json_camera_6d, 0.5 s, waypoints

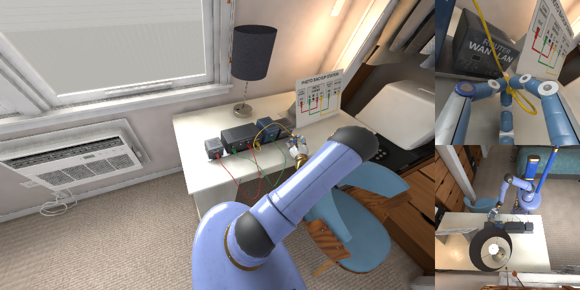R 448 -36 839, 18 -66 73, 98 7 -17, 6, tips 0 -9 143, 11 5 144, -11 4 144. Base. Camera 654, 0 -66 -75
{"arm": {"position": [0.448, -0.036, 0.839], "rotation": [-0.064, -0.744, -0.665, 0.982, 0.071, -0.174], "gripper": 0.006, "thumb": [0.000, -0.009, 0.143], "index": [0.011, 0.005, 0.144], "middle": [-0.011, 0.004, 0.144]}, "base": [0.000, 0.000, 0.000]}

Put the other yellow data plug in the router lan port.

{"arm": {"position": [0.447, -0.048, 0.851], "rotation": [-0.065, -0.743, -0.666, 0.984, 0.065, -0.168], "gripper": 0.003, "thumb": [0.000, -0.008, 0.143], "index": [-0.011, 0.001, 0.130], "middle": [0.010, 0.002, 0.132]}, "base": [0.000, 0.000, 0.000]}
